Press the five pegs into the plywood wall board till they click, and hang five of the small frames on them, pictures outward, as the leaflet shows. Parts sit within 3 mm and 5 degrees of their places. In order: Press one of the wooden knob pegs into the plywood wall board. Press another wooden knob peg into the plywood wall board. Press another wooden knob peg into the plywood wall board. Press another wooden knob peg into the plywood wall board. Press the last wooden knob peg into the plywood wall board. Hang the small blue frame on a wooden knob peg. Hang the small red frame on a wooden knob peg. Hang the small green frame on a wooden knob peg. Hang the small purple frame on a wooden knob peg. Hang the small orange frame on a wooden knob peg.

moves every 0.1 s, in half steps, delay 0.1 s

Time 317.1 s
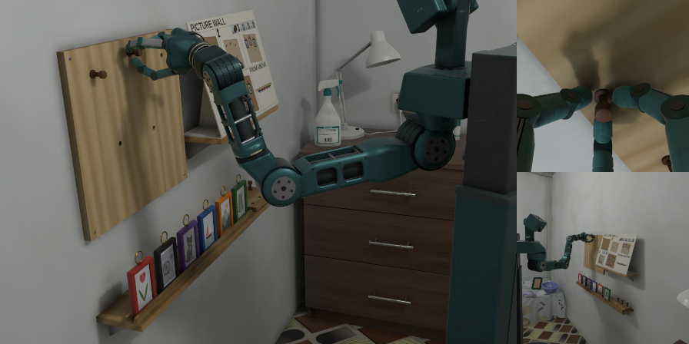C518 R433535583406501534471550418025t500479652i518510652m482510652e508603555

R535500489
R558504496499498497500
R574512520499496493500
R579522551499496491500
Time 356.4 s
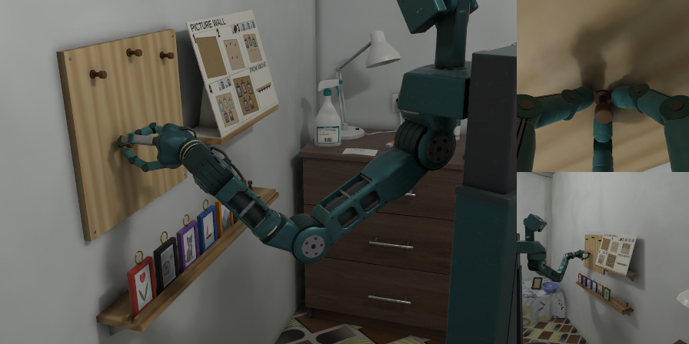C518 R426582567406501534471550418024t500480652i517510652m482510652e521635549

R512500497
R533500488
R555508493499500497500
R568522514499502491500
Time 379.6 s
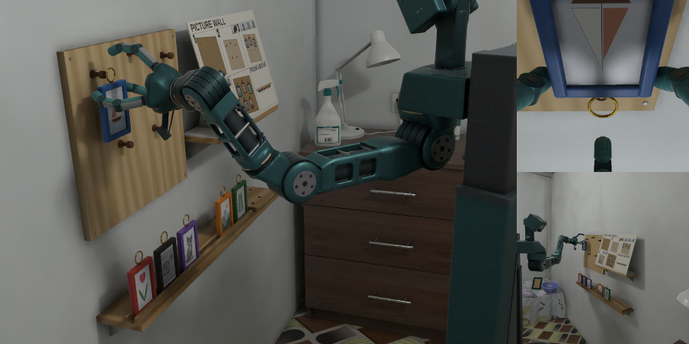C518 R428542548408483535477451416092t500444653i548528653m456525653e515594534

R493498506i491494499m505497499
R486498507t500506500i492494500m503498500
R481498509t500505500i494495499m500500501
R477500512t500504500i496496499m498501500
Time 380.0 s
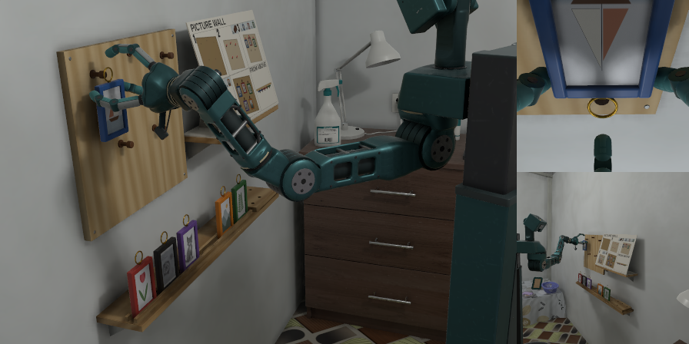C518 R425542549408482535477451416089t500444652i548528653m460523652e514592535

R476502511t500504500i496496500m497502500
R479504509t500503500i497497500
R482506506i497497500m497502500
R490510504i497497500
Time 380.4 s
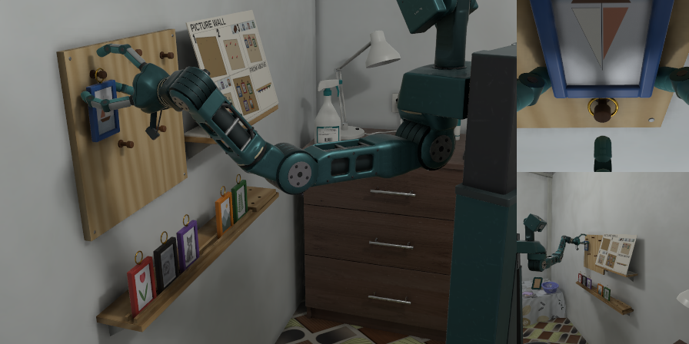C518 R421543551408482535477451416091t500444652i548528652m457525652e513590537

R494510504i497497500
Rt500502500i497497500
Rt500503500i496497500m501500500
Rt500504500i495496500
Rt500505500i494496500m502499500
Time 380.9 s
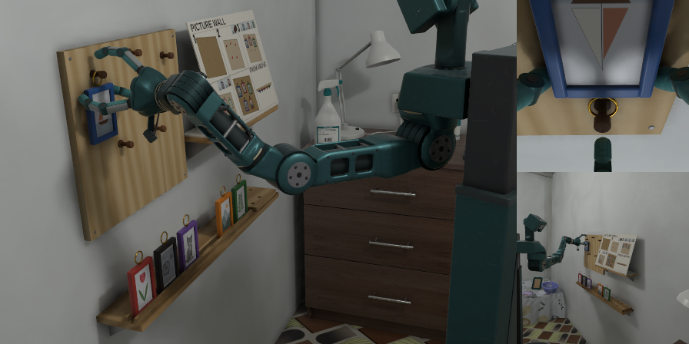C518 R420544551408483535477451416091t500444652i548528652m457525652e513590537

Rt500503500i496497500
Rt500501500i499499500m501500500
Rt500499500i501500500m498501500
Rt500498500i501501500m497502500
Rt500498500i502501500
Rt500497500i502501500m497502500
Rt500494500i505503500m494504500
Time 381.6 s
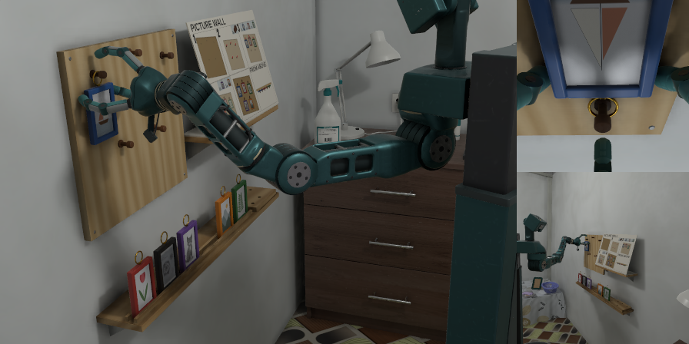C518 R420544551408483535477451416097t500441652i550529652m454527652e513590537

Rt500494500i506503500m493504500
Rt500495500
Rt500499500i504502500
R503502499t500501500
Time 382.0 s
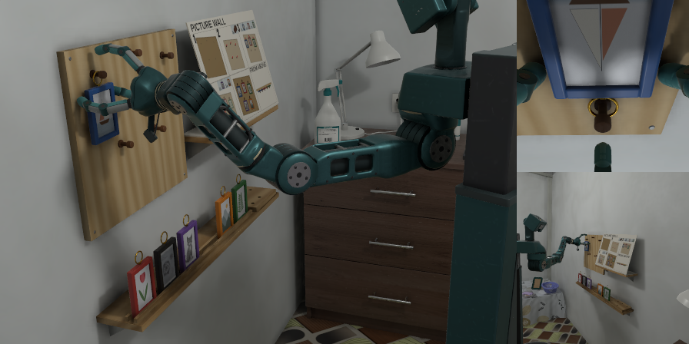C518 R420544551408483535477451416109t500436652i555532652m448530652e513590537

R520502493
R539504484t500502500i499499500
R551526478500502500500i497499500
R549556477
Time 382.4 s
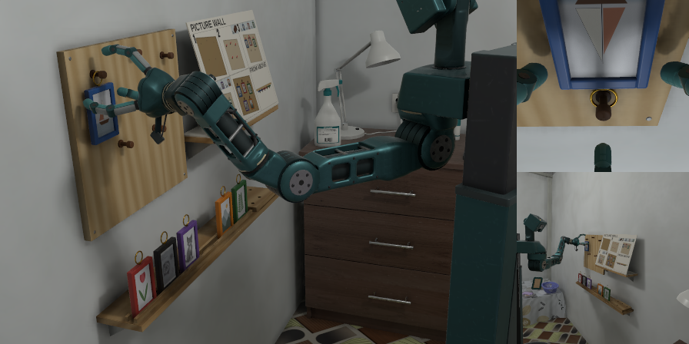C518 R427546549408483535477451416108t500438652i555532652m447530652e515597534

R536584481
R527600483
R521608487
R519608486
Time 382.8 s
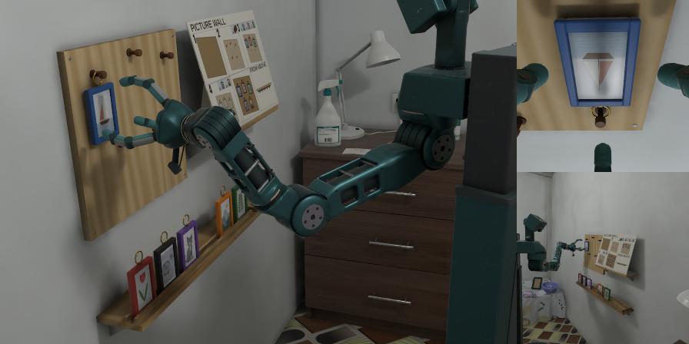C518 R433565545408483536476451416107t500438652i554531652m447530652e520616533

R517608485
R516608487
R516610487
R515610489
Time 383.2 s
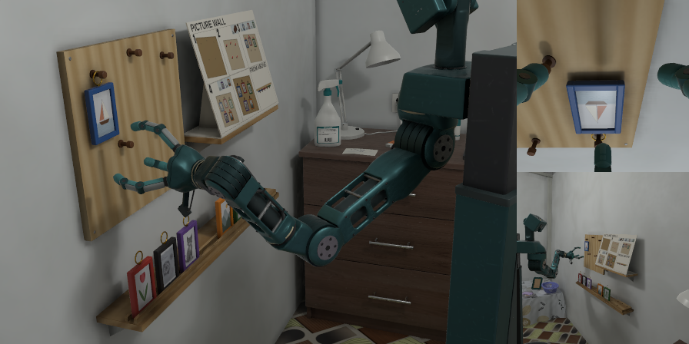C518 R437588542408483536476451416107t500438652i554531652m447530652e527632534

R515610489
R515608489
R517608490
R517608490
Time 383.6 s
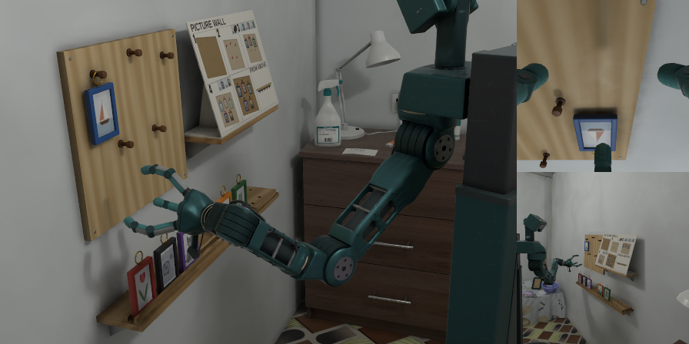C518 R440610540408482536476451416107t500438652i554531652m447530652e536645537

R519608491
R519608491
R516606494
R509600495
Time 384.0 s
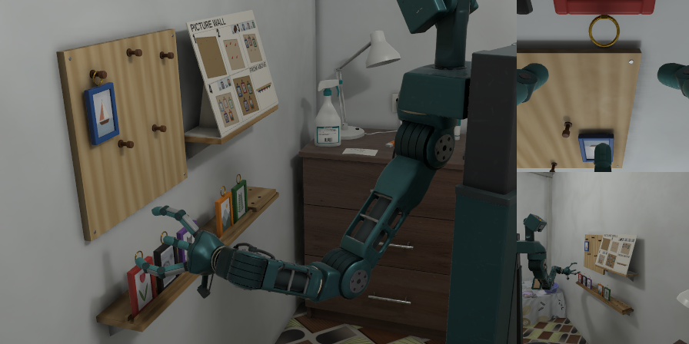C518 R443632538408482536477451416107t500438652i554531652m447530652e543653540

R490568504
R471530512
R473506512
hold
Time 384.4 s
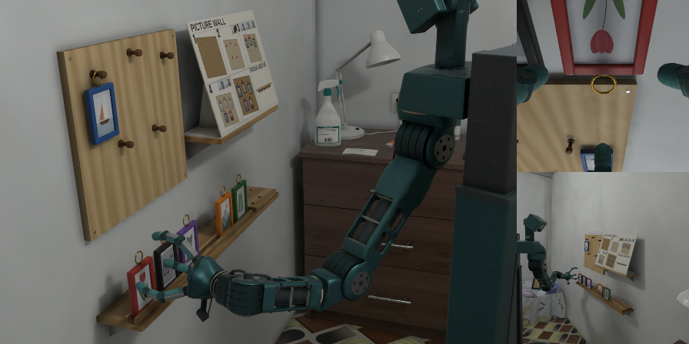C518 R440641540408482536476451416107t500438652i554531652m447530652e542653541

hold
R500498500
R497498501
R486498503
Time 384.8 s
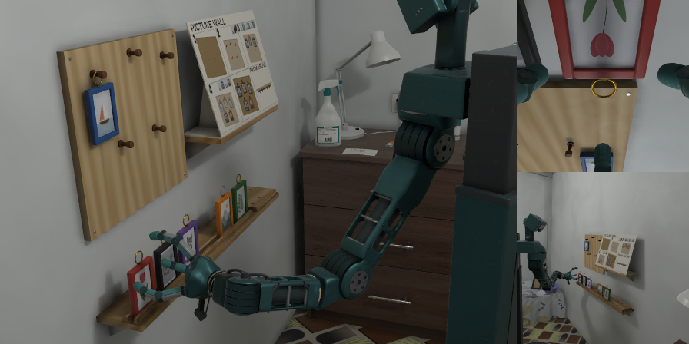C518 R440641540408483536476451416107t500438652i554531652m447530652e542653541

R475498507
R470498509
R472500510
R482500507
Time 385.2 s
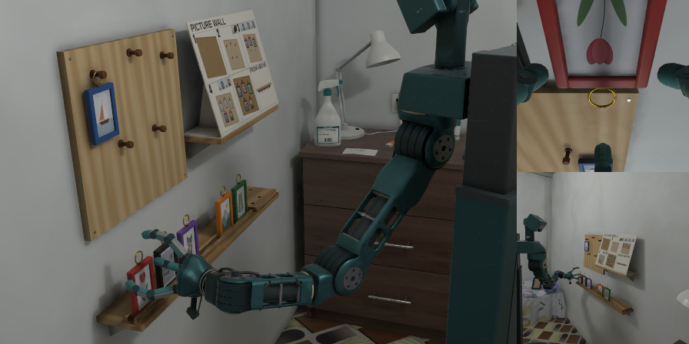C518 R434641541408483536476451416107t500438652i554531652m447530652e538650541

hold
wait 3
Rt500502500i497498500m503498500
Rt500504500i495497500m505497500
Rt500504500
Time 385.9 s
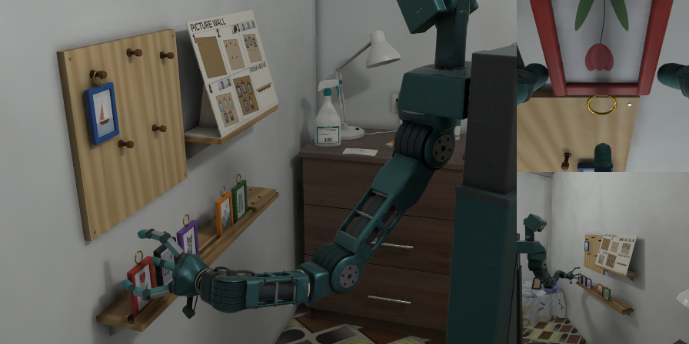C518 R433641542408483536476451416104t500439652i553530652m449530652e537649541

Rt500504500i495497500
Ri497498500m502499500
Rt500499500
Rt500501500i496497500m505497500
Rt500505500i491495500m509495500
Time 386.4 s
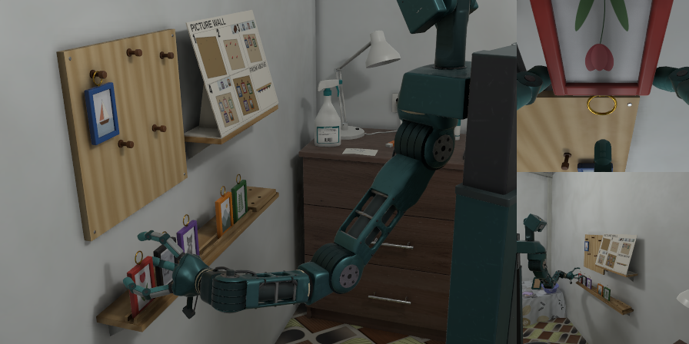C518 R433641542408483536476451416095t500441652i548528652m453527652e537649541

R500496500t500509500i488493499m512493499
R500482500t500509500
R505464498t500510500m506496499
R524454490t500508500i493495500m501500500
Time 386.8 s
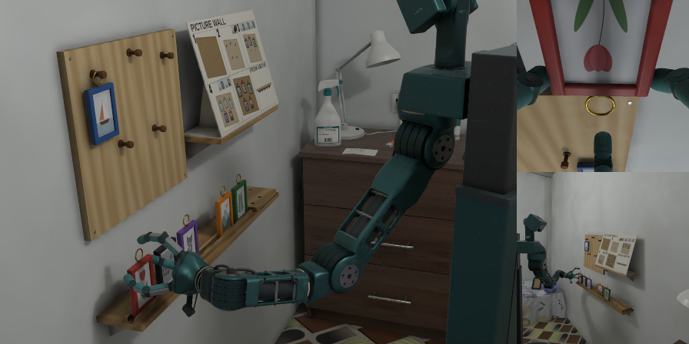C518 R433637542408483536476451416084t500442653i546527652m465520651e537649541

R543450486t500506500i494496500m497502501
R543430490t500505500i496497500m495503501
R533406499t500504500i496497500m495503501
R522392509i497497500m496502500
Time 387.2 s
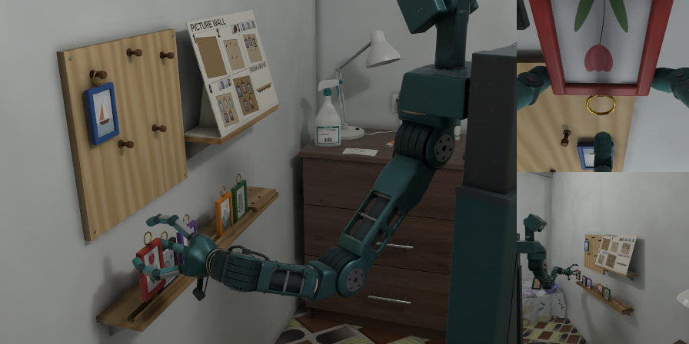C518 R441623540408483536476451416088t500443653i547527653m461522652e540650539

R516390518t500503500i497497500
R512390529i497497500m498501500
R509392536i497497500
R504394541i497497500
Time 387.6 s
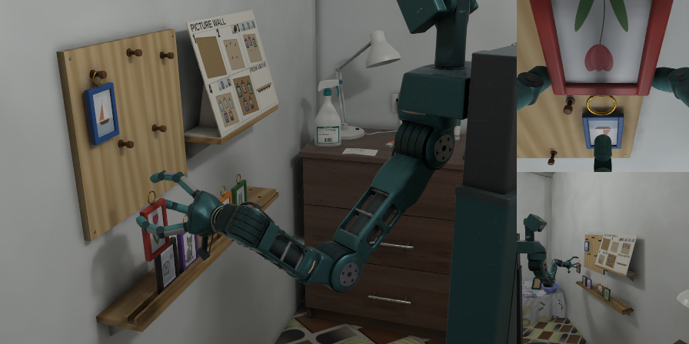C518 R444601545408483536476451416090t500443653i547527653m459524652e535644538

R501396544m499501500
R499398548t500502500
R501398550i497498500
R500398552i497498500
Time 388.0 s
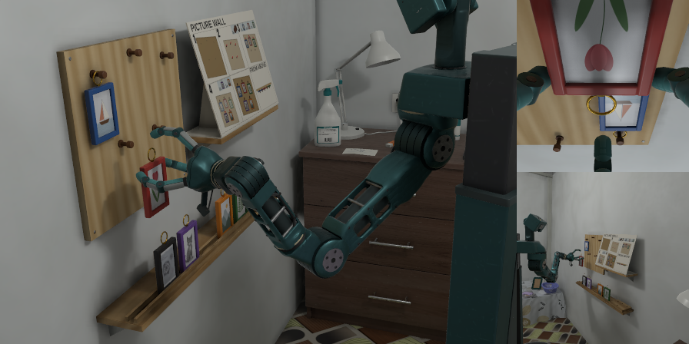C518 R444581554408483536476451416091t500442653i547527653m458524652e527635538

R500398552t500503500i497497500
R502400551i496497500
R502400553i496497500m501500500
R502400553i496497500
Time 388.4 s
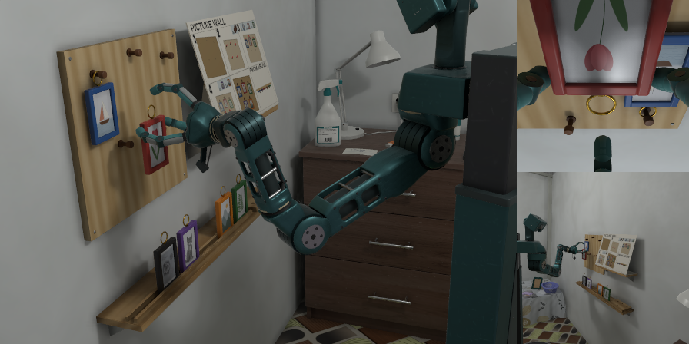C518 R444558566408483536476451416091t500442653i547527653m458524652e518621541

R503400554i496497500
R504402552i497497500
R501408550i497497500
R485436541i497497500m499500500
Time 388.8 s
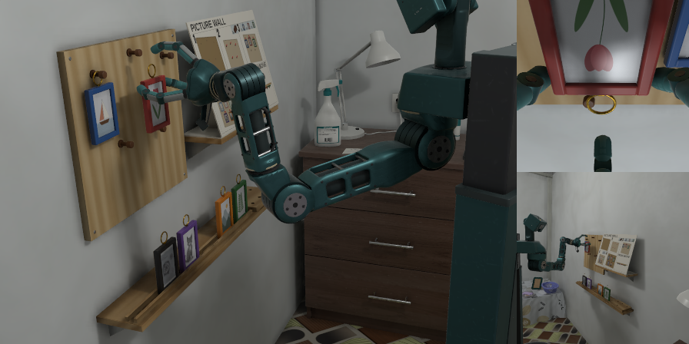C518 R444540576408483536476451416091t500442653i547527653m458524652e511605546

R472468530
R476490516i497498500
Ri497498500
Ri497497500
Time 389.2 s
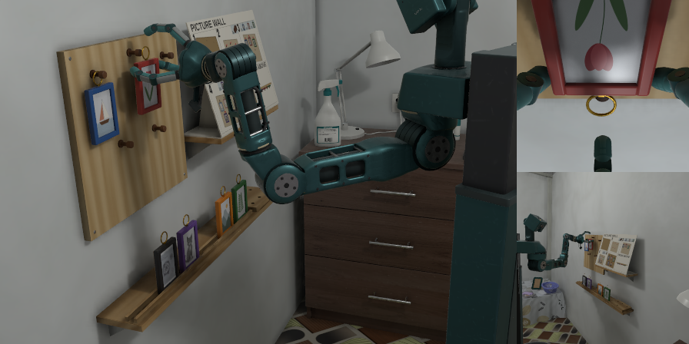C518 R440536580408483536476451416091t500442653i547527653m458524652e509600550

Ri497497500
R500500500i496497500
Ri496497500m501500500
R497500501i496497500
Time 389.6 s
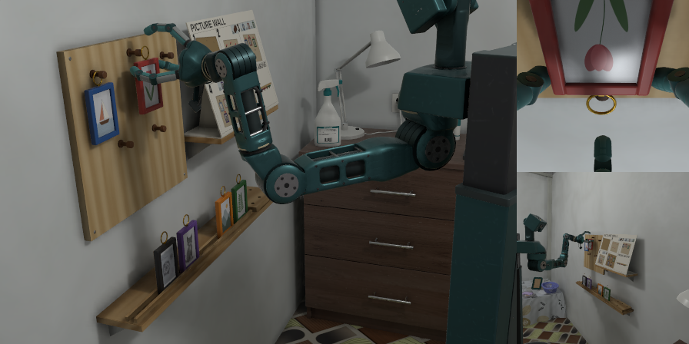C518 R440536580408483536476451416091t500442653i547527653m458524652e509600550

R496500500i496497500
R492500503
R485500505i497497500
R481500509i497497500m499500500
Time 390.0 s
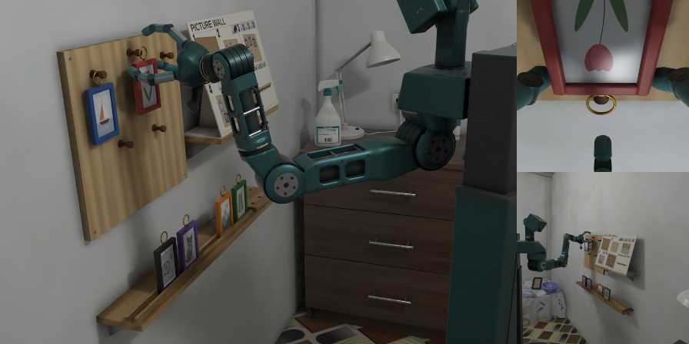C518 R438536580408483536476451416091t500442653i547527653m458524652e508599551

R479500509
R479502509i497498500
R482504507i497498500
R487508505i497497500
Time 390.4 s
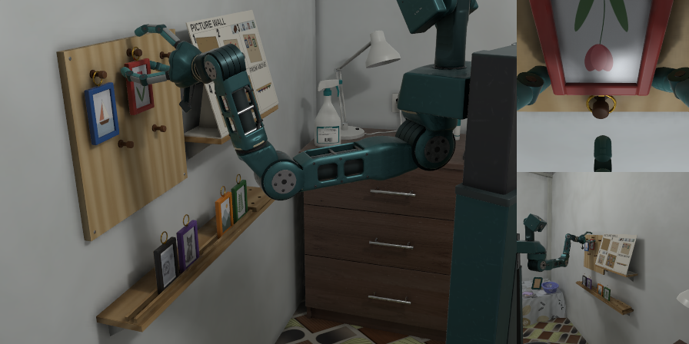C518 R434537582408483536476451416091t500442653i547527653m458524652e508599553

R494510504i496497500
R497508501i496497500m501500500
R500504500i496497500
Ri496497500
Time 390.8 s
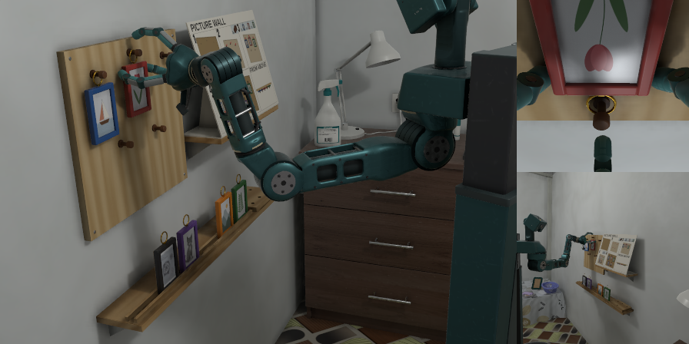C518 R433538582408482536476451416090t500442653i547527653m458524652e508600553

Ri497497500
Ri497497500
Rt500502500i498499500
Rt500499500i499500500
Ri501501500m499501500
Rt500498500i502501500m498501500
Rt500498500i502501500m497502500
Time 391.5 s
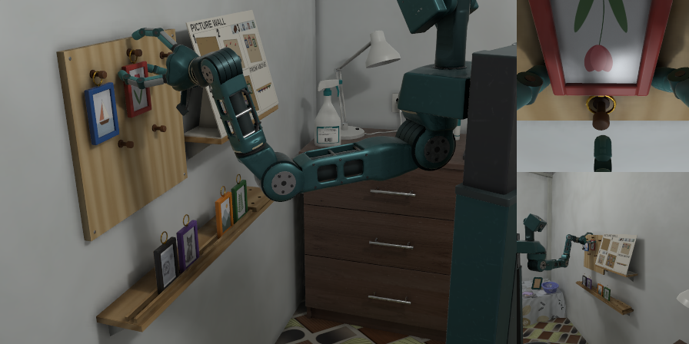C518 R433538582408483536476451416092t500441653i548528653m458524652e508600553

Rt500497500i503502500m497502500
Rt500496500i504502500m491505500
Rt500498500i504502500m491505500
Rt500501500
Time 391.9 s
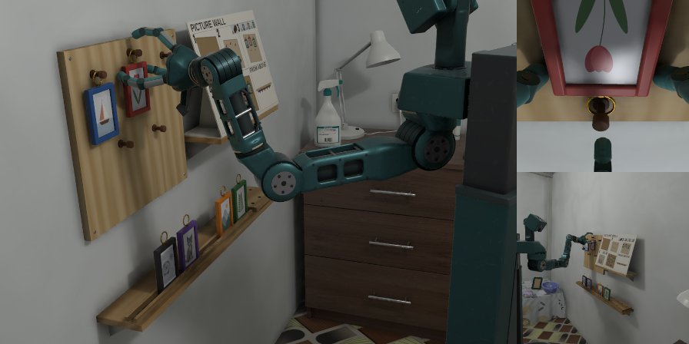C518 R433538582408483536476451416102t500437653i551530653m452528653e508600553

Rt500501500
Rt500501500
hold
R512500497
R531500487
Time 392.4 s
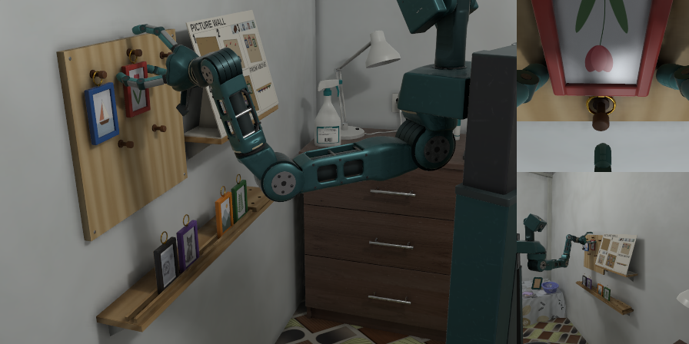C518 R433538582408483536476451416106t500439653i553531653m447530652e508600553

R551512487
R562536498
R562562513
R558582527
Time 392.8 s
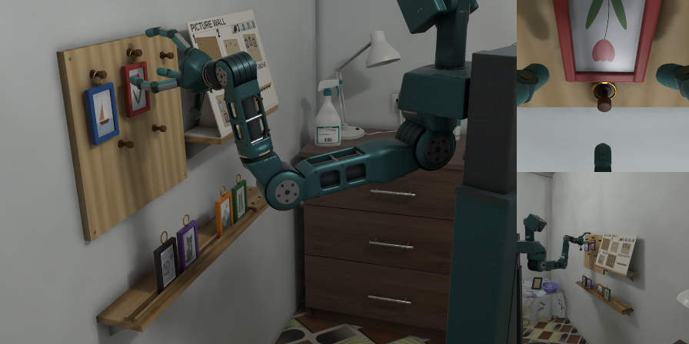C518 R444543581408483536476451416106t500439653i553531653m447531652e510610551

R557590535
R556592537501500498500
R554592536
R552594535
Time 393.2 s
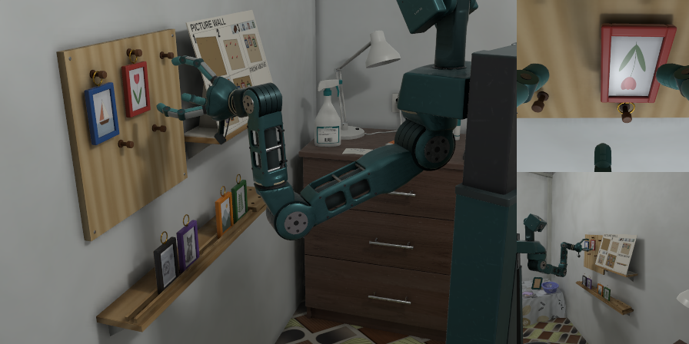C518 R455561587408483535476452416106t500439653i553531653m447531652e516630556

R548596535500502500500
R545596537498504499500
R544596540
R542594544497504501500
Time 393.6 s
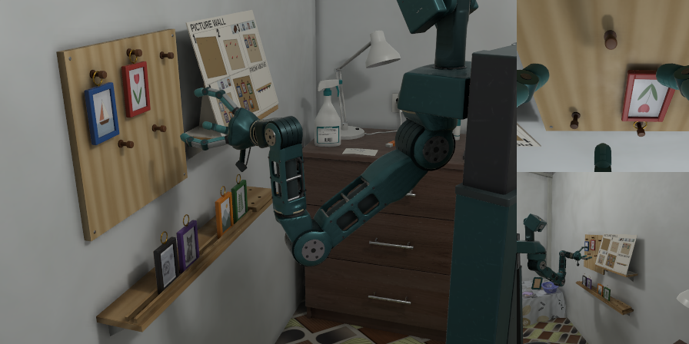C518 R465581595408483537475451416106t500439653i553531653m447531652e529649562

R541592552
R539588558
R537584566500502500500
R534578573
